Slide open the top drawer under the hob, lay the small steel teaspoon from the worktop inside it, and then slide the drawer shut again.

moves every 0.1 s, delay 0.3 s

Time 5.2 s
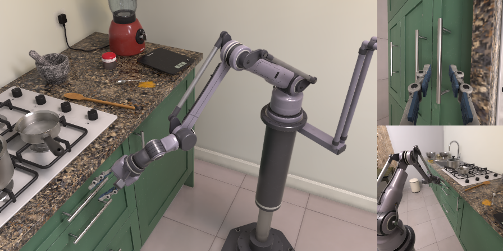C537 R432717451424564493437428529035

R493505500
R497503500
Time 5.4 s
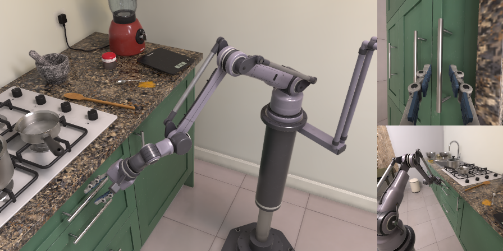C537 R428721451424564493437428529035

hold
hold
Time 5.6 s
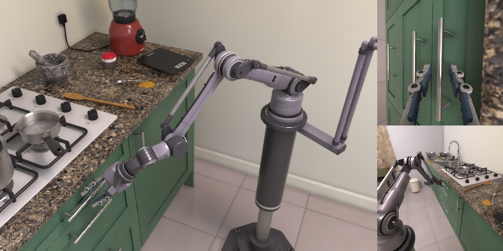C537 R426723450424564493437428529035

R500500500500500499465
hold
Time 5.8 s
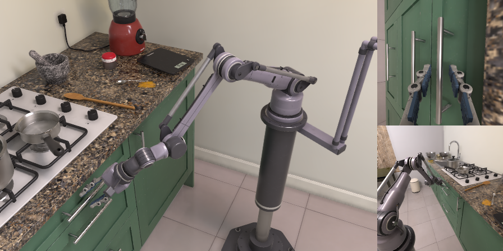C537 R425723450424564493437428529035

R500499501500500500500
R500500500
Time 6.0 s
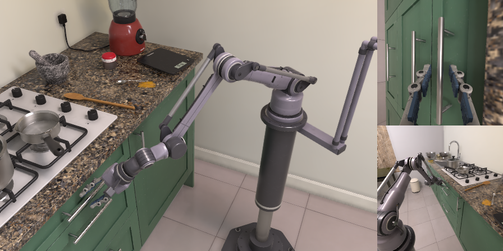C537 R425724450424564493437428529035

hold
hold
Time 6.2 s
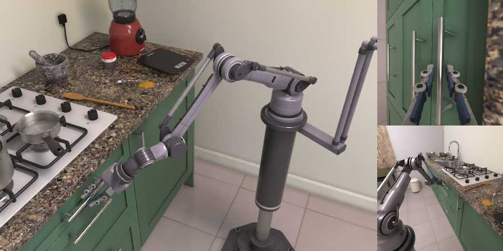C537 R425723450424565493436428529011

R502500499
R506500498
R514500494
R522499490
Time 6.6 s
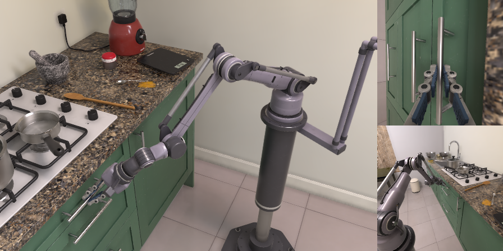C537 R425723450424565493436428529011

R533499485
R540499482
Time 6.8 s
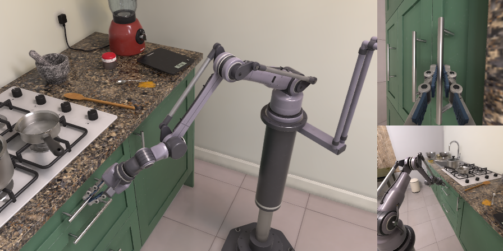C537 R425723450424564493437428529011

R542499481
R542499481
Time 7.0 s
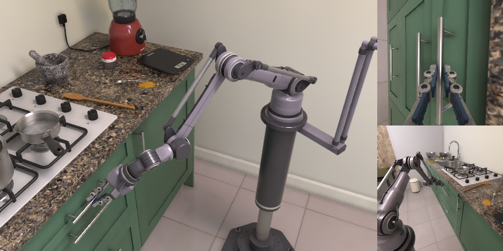C537 R430723448424564493437428529011

R541499482
R541499482
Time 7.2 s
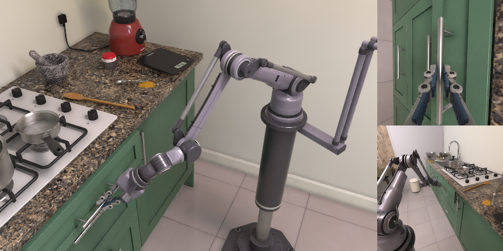C537 R439724444424564493437428529011

R541499482
R542499482
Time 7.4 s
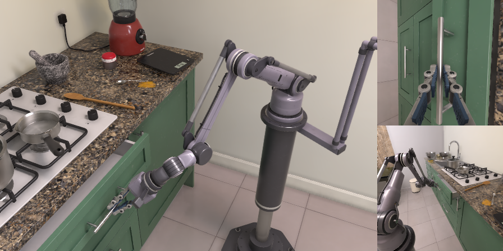C537 R448724439424564493437428529011

R541498482
R541498482
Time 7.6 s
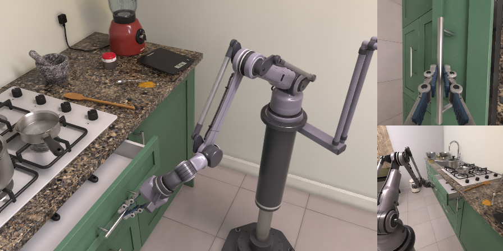C537 R457724435424564493437428529011

R541498482
R541498482
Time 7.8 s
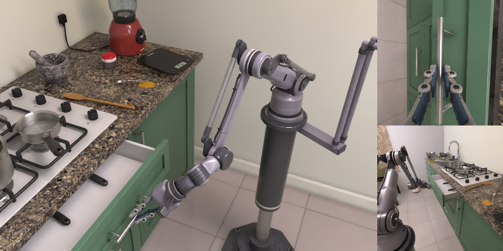C537 R466724431424565493437428529011

R537498484
R532498487
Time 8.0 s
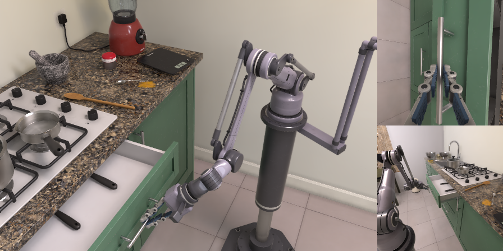C537 R475724427424565493436428529011

R522498491
R514498495
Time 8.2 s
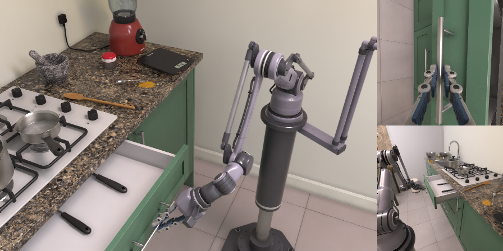C537 R484724423424565493436429529011

R506498498
R503498500
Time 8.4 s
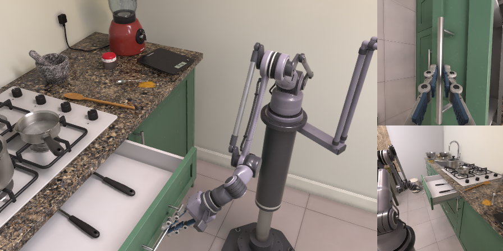C537 R490724420424565493436429529011

hold
hold
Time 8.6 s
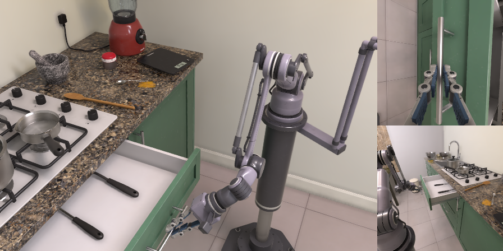C537 R492724419424565493436429529011

R500498501500500501518
R500499500500500501523
hold
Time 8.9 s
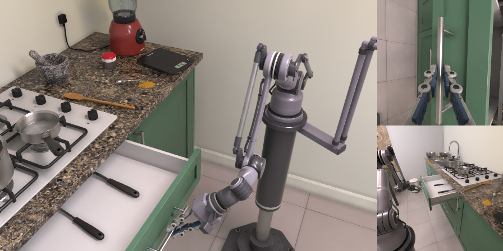C537 R493724419424565493436429529011

hold
hold
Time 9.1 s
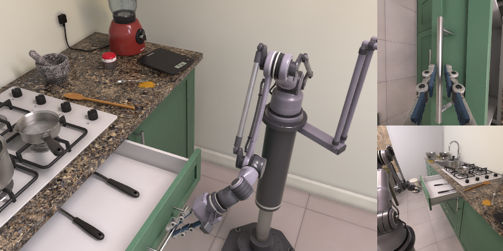C537 R493723420424564493437428529027

R500499500
R505495501
R511489502
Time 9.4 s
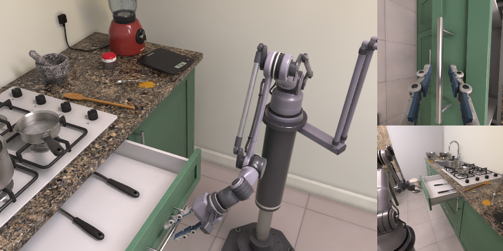C537 R493723419424564493437428529034

R517477504499501499500
R520466508498502499500
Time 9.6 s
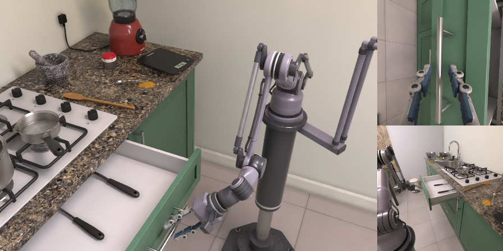C537 R493723419424564493437428529034

R514459513496504499500
R506455518494507498500
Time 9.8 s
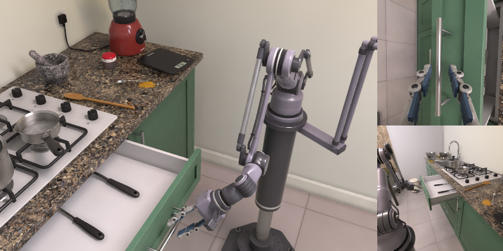C537 R496720420424564493437428529034

R499456524493508498500
R494458528492508498500
